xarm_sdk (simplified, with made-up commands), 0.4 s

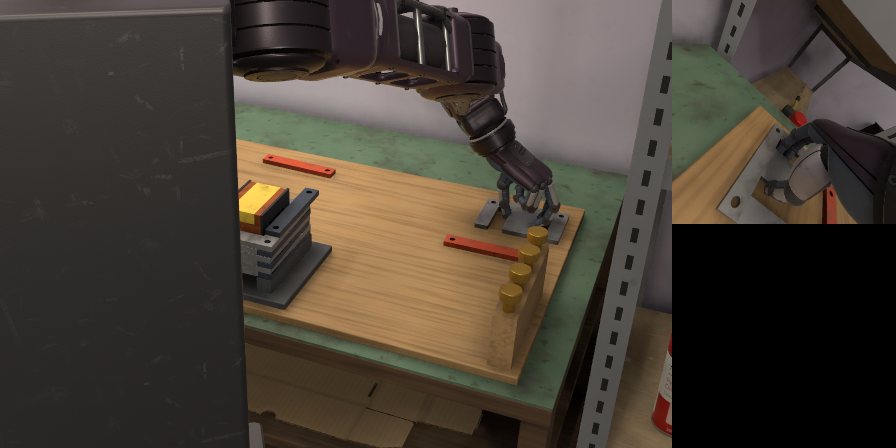R 431 -551 24, 0 0 -100, -53 -85 0, 34, tips 13 16 104, 20 62 105, 5 62 105, -8 34 48, -18 34 44. Base. Camera -683 -96 700, 85 -14 -51, -16 -99 1
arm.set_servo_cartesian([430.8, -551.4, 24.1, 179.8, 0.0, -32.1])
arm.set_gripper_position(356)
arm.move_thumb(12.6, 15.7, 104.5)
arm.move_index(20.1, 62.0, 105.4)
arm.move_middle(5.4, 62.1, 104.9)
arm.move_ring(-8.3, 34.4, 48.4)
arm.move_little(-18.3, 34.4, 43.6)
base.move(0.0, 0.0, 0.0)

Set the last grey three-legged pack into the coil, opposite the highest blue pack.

arm.set_servo_cartesian([427.3, -539.1, 42.6, 179.8, 0.2, -26.5])
arm.set_gripper_position(204)
arm.move_thumb(16.5, 53.4, 89.4)
arm.move_index(18.0, 42.6, 100.3)
arm.move_middle(4.6, 43.2, 97.9)
arm.move_ring(-8.4, 34.7, 47.9)
arm.move_little(-18.1, 34.6, 43.0)
base.move(0.0, -0.1, 0.0)
